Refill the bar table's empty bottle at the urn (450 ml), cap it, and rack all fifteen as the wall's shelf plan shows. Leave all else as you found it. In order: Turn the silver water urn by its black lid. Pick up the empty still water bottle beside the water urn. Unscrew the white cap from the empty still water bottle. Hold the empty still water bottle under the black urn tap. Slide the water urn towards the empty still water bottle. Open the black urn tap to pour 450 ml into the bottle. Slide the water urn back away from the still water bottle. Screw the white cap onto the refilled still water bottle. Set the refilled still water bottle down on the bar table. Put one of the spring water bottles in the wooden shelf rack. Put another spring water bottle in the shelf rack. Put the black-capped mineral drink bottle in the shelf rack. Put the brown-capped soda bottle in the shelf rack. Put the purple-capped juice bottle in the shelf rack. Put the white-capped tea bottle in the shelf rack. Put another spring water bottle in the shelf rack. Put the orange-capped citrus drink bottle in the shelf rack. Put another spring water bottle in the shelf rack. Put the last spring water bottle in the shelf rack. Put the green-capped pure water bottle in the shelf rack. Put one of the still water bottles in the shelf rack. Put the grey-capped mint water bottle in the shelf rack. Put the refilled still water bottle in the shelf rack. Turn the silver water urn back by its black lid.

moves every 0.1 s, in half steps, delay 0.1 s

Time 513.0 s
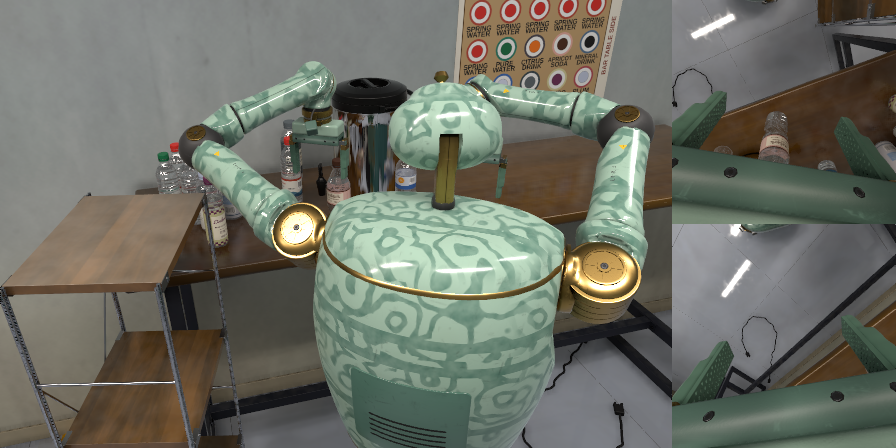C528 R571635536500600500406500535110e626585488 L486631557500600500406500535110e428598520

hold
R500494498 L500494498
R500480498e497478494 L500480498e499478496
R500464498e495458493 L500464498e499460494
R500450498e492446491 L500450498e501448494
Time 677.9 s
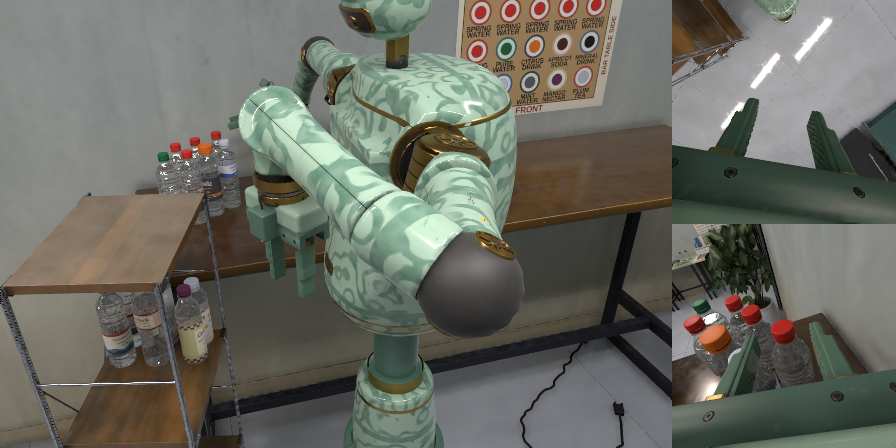C528 R413634669403525493493500600051e487574621 L481605403500600500566500425050e526570351

R481514497
R464526492
R449534488
R443532489500500500497
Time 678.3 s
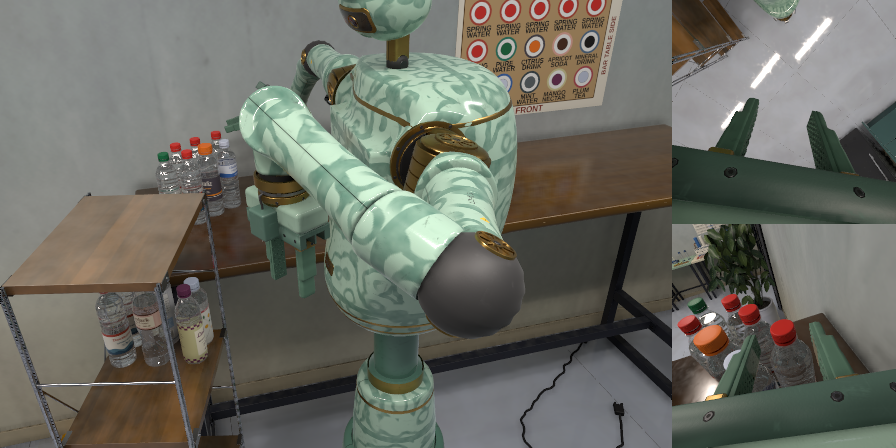C528 R408637668403524493493500600051e487581621 L481605403500600500566500425050e526570351

R448526494
R459516499
R476508500500502500500
hold
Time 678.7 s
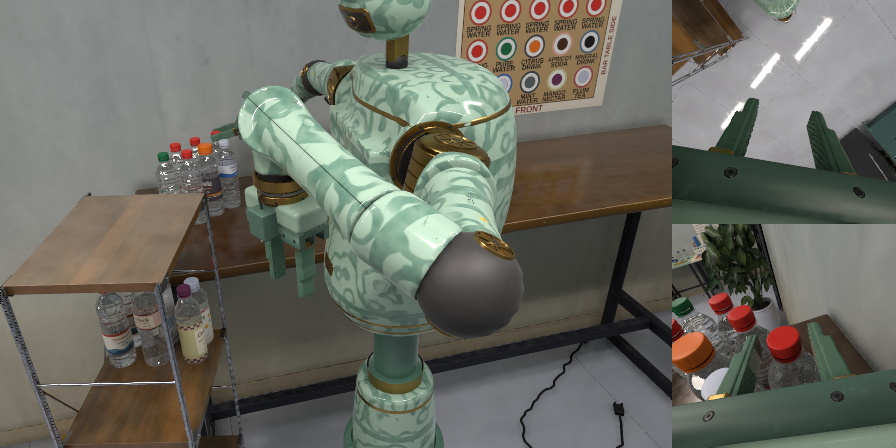C528 R398642667403524493493500600048e486591620 L481605403500600500566500425050e526570351

hold
R502498500500500500472
hold
R500500500
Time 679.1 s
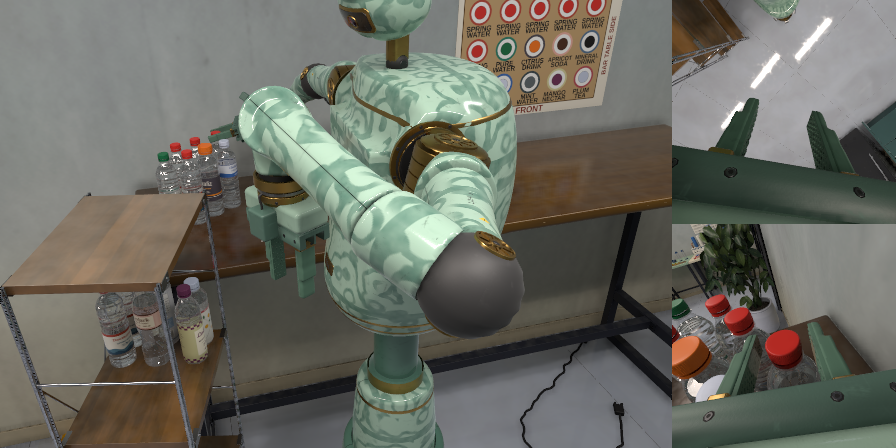C528 R397642667403524494494500600048e486591620 L481605403500600500566500425050e526570351

hold
hold
hold
hold
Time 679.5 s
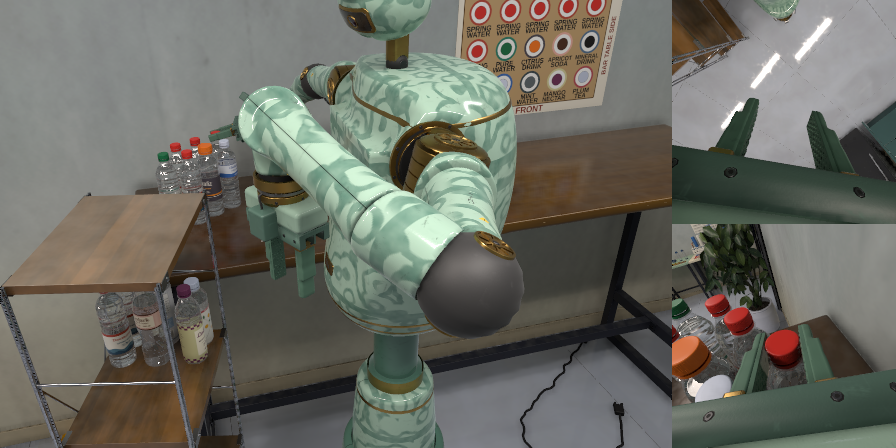C528 R397642667403524494494500600030e486591620 L481605403500600500566500425050e526570351

hold
hold
hold
R499498496
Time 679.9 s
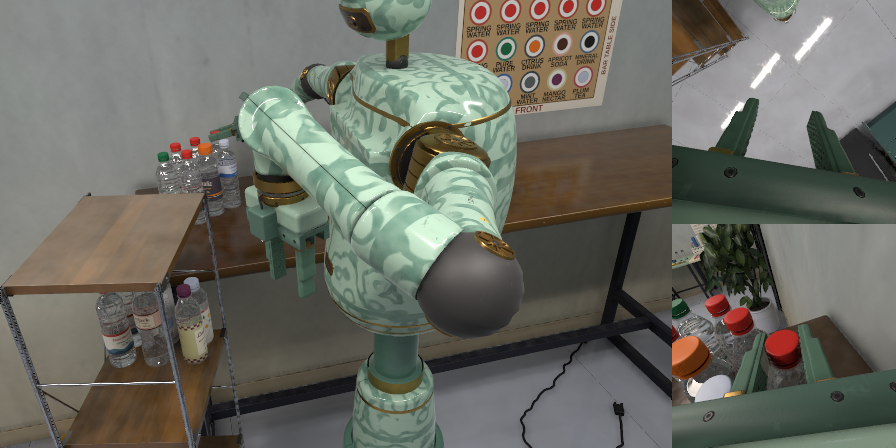C528 R397642667403524494494500600029e486591620 L481605403500600500566500425050e526570351

hold
hold
hold
R500470502500502500500
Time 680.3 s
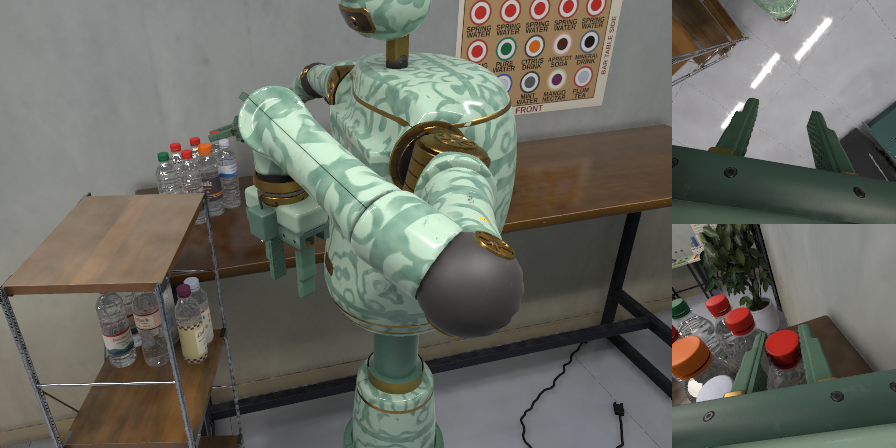C528 R397642667403524494494500600029e486590620 L481605403500600500566499425050e526570351

R500436510500504500500
R498400523500508500500
R497382529500512502500
R495370533500514502500
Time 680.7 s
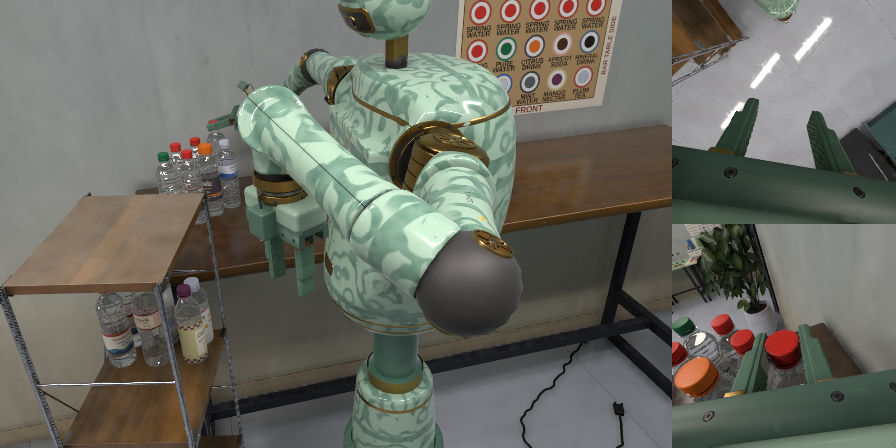C528 R397631669403525497497500600029e486579621 L481605404500600499566499425050e526570351

R495372531502514500500
R497380521502510500500
R501390506500506502500
R504402485
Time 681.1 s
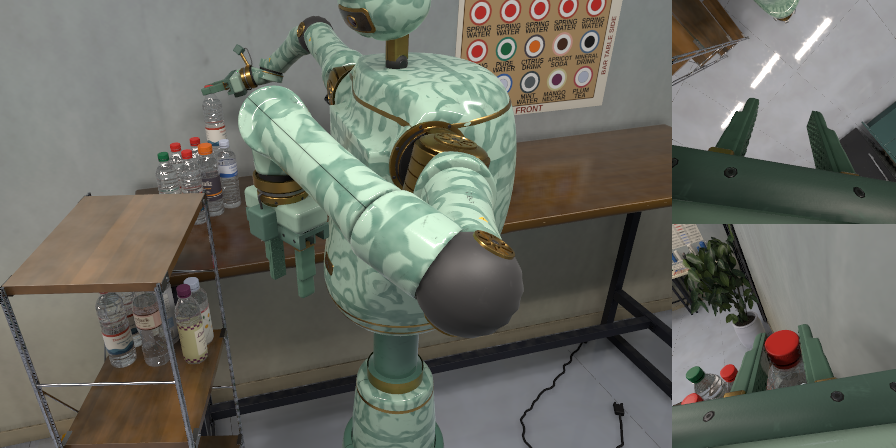C528 R396605675403525506506500600030e486559619 L481605403500600499566499425050e526570351

R509412466500496502500
R513426443500488500500
R516440422500482500500
R520456401500476500500
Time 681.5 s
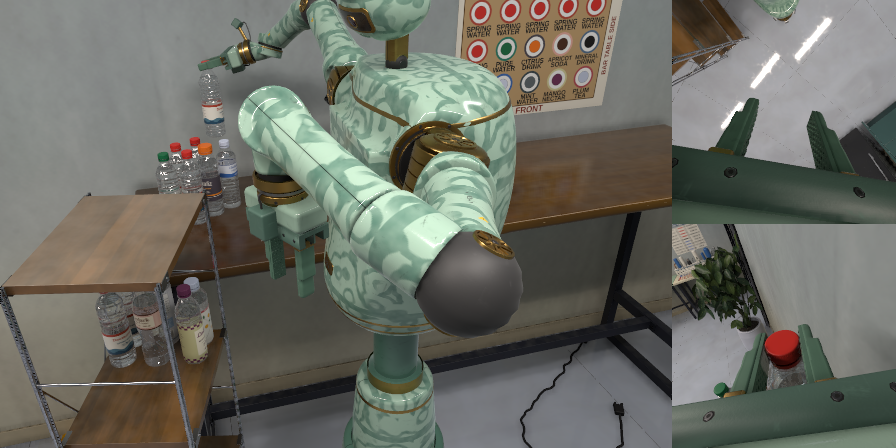C528 R397587669403524504504500600030e489544614 L481605403500600499566499425050e526570351

R523468383500470500500
R526480374500468500500
R525490372498468500500
R526508376498470500500
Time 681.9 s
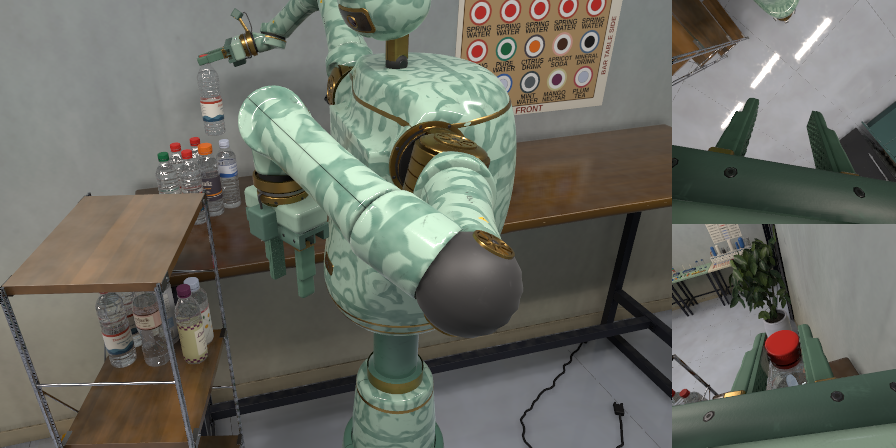C528 R403580643404525484484499599030e498529606 L481605403500600499566499425050e526570351

R527522382500474500500
R526540390500478500500
R526554398500482500500
R525570407498486502500
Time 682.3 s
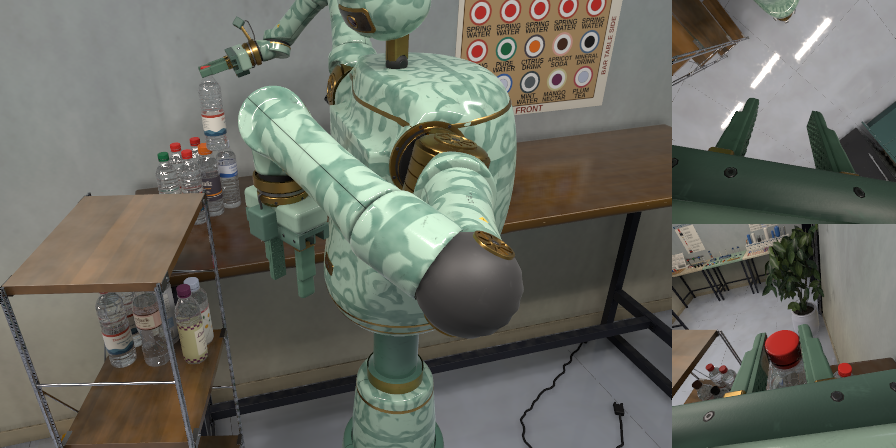C528 R408587619408525469468500595030e503526604 L481605403500600499566499425050e526570351

R524584411500488500500
R522594415500492500500e485538529
R523598419500494500500e479550534
R523600421498494500500e474560537
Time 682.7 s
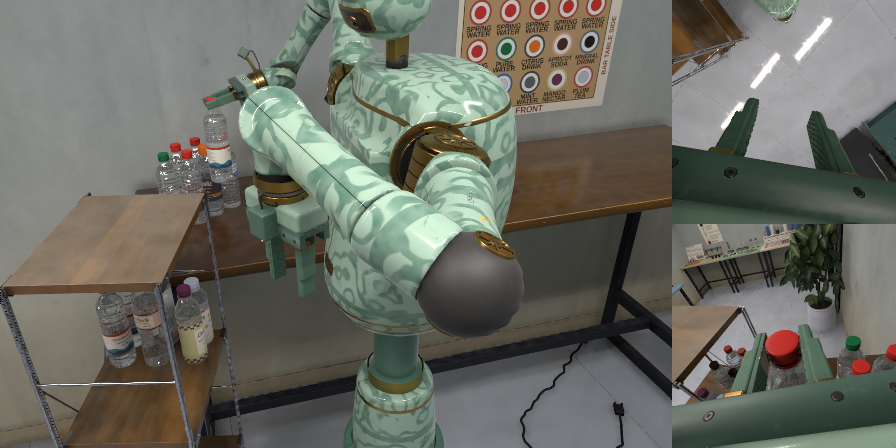C528 R413602603410524463462499592030e502531608 L481605403500600500566499425050e526570351

R523598421
R524596425500496498500
R523588429500494498500
R519570442
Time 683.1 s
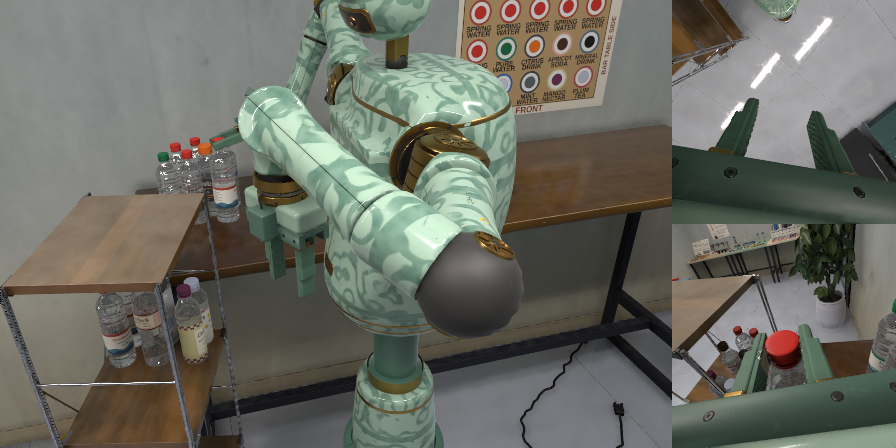C528 R418626585412524460459500591030e495550618 L481605403500600500566500425050e526570351

R515550459500498500500
R509526478
R505506491
hold
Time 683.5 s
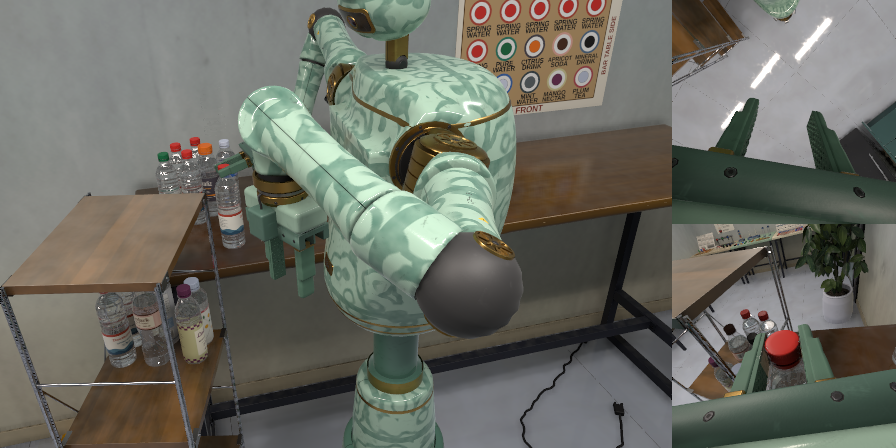C528 R420636578412524459458500591030e493557620 L481605403500600500566499425050e526570351

hold
hold
hold
R500496502
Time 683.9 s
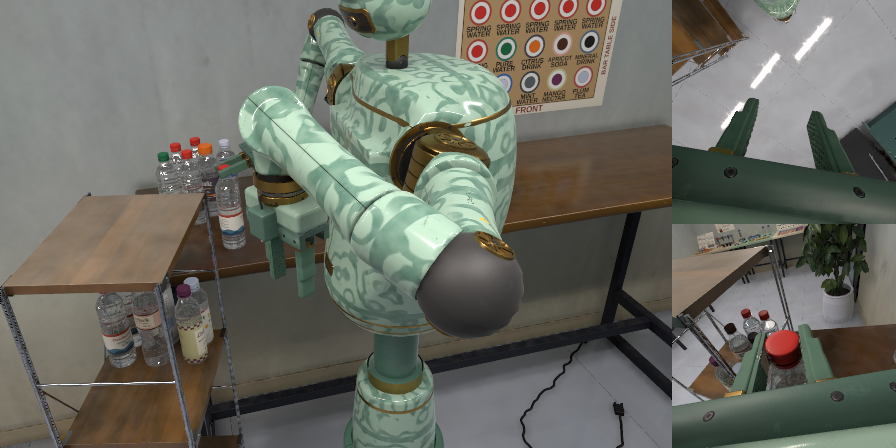C528 R420636578412524459457500590030e493557620 L481605403500600500566499425050e526570351

hold
hold
hold
hold
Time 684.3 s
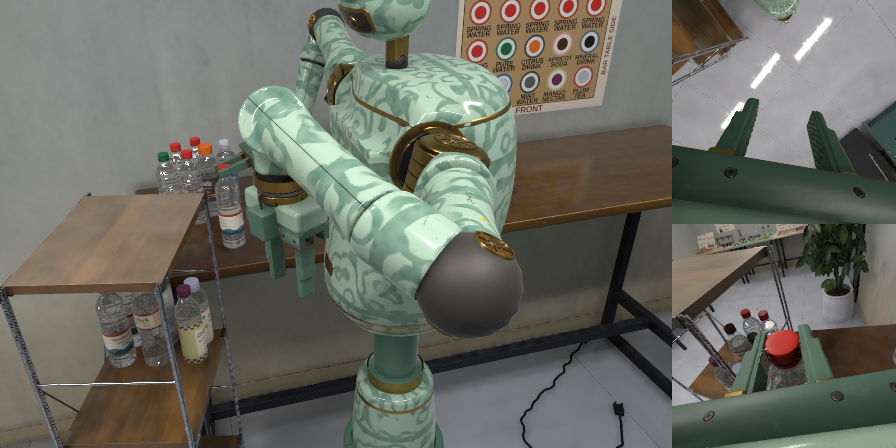C528 R420636578412524459457500590030e493557620 L481605403500600500566499425050e526570351

B499501501
B499503501
B498505501
B498506500
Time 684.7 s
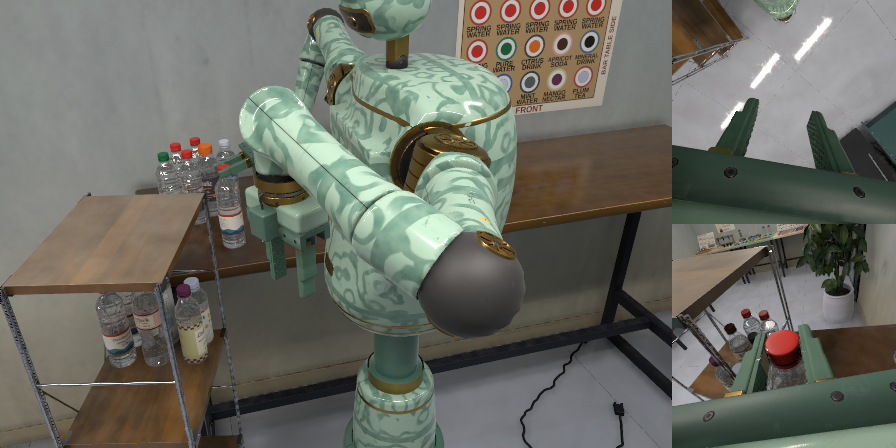C528 R420636577412524458457500590029e493557619 L482605403500600499566499425050e527570350

B497507501
B497508501
B496509501
B496509501
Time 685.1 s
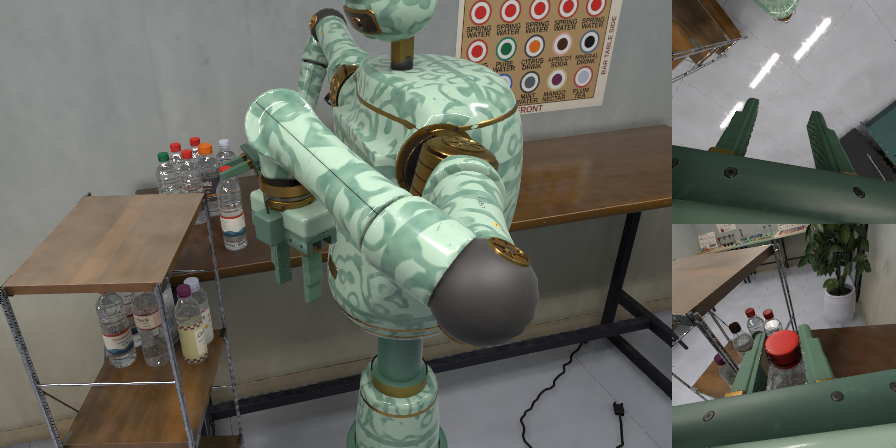C528 R422636574412524458457500590029e495557616 L484605400500600500566499425050e529570347

B496509501
B496510501
B496510501
B496509501
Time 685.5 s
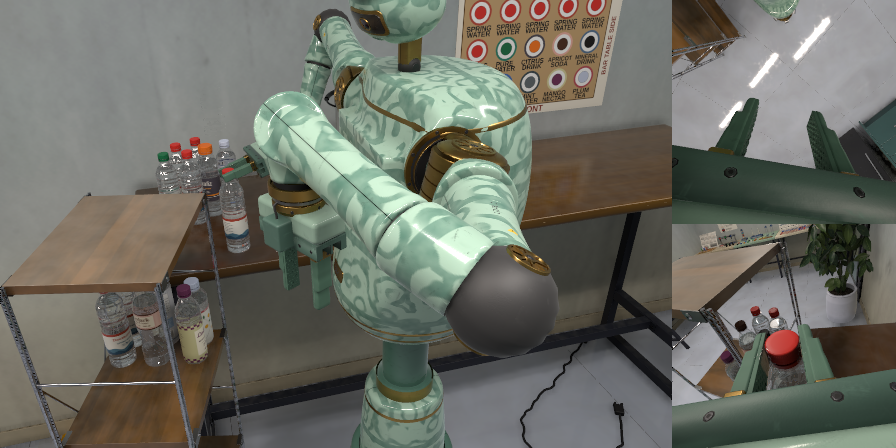C528 R424636570413524458457500590029e497557612 L487605396500600500566499425050e532570343

B497508501
B497507501
B498506501
B498504500
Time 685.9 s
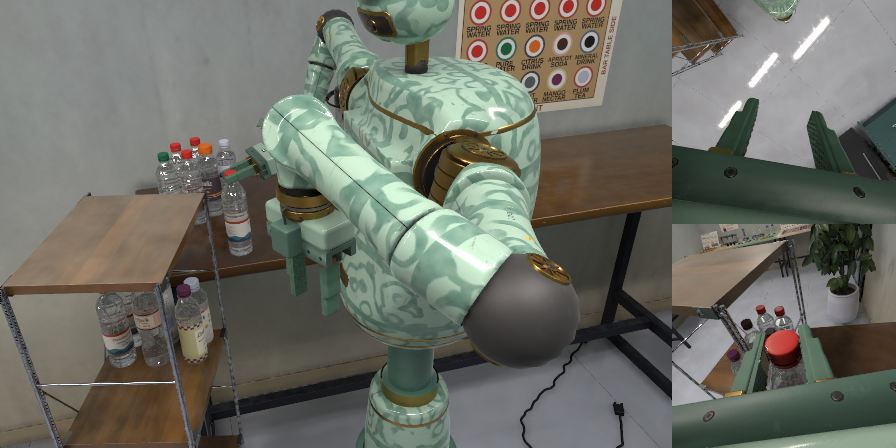C528 R426636567413524458457500590029e499557609 L489605393500600500567500425050e535570341

B499503500
hold
hold
B499502500
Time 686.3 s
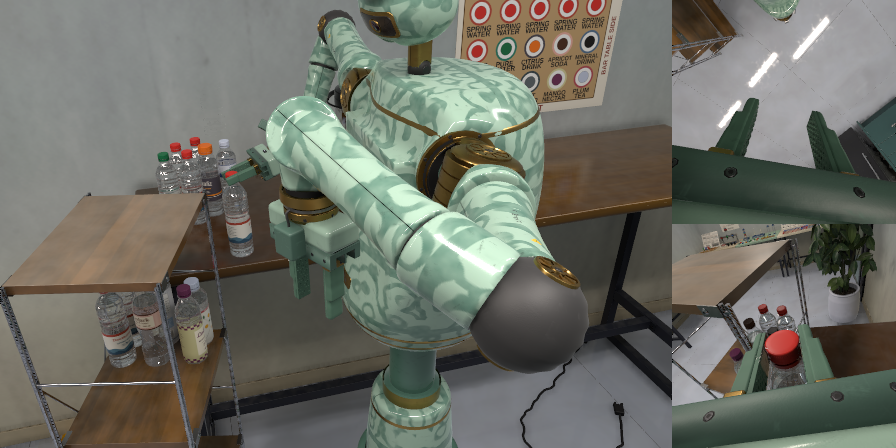C528 R427635566413524458456500590029e499557609 L490605392500600500567500425050e535570340

B498504501
B497506501
B497507501
B497508501
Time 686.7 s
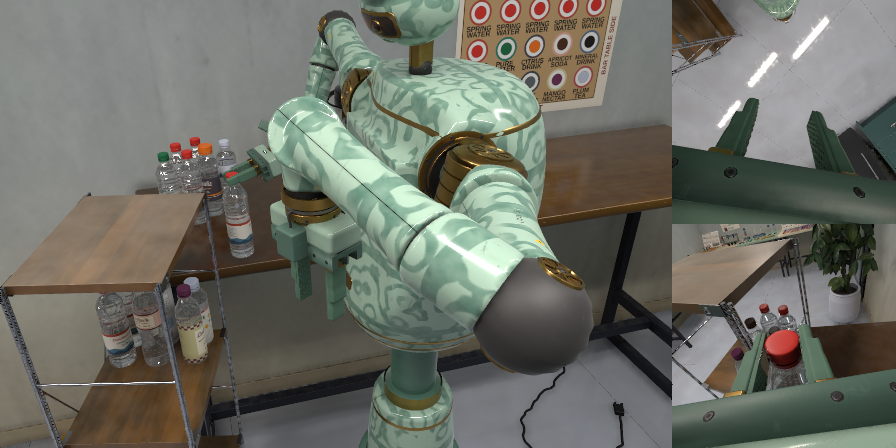C528 R428636564413524458456500590029e500557606 L491605390500600499567499426050e537570338

B496509501
B496509501
B496509501
B497509501
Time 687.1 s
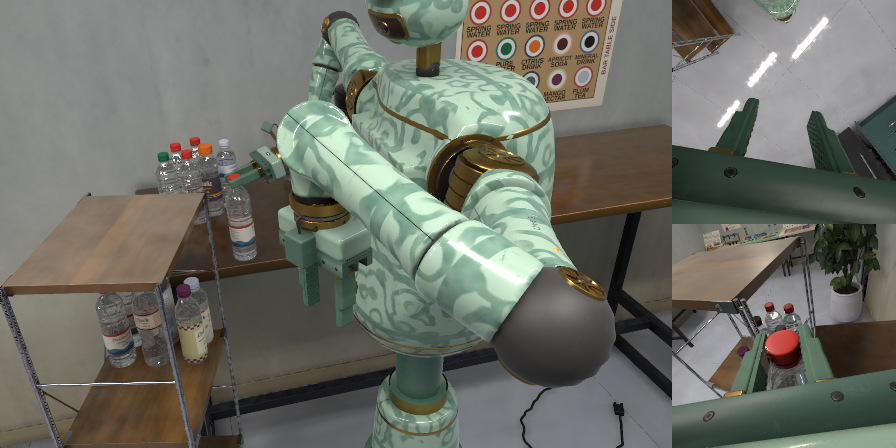C528 R430636561413524457456500590029e502557603 L494605387500600500567499426050e540570335

B497508500
B497506500
B498504501
hold
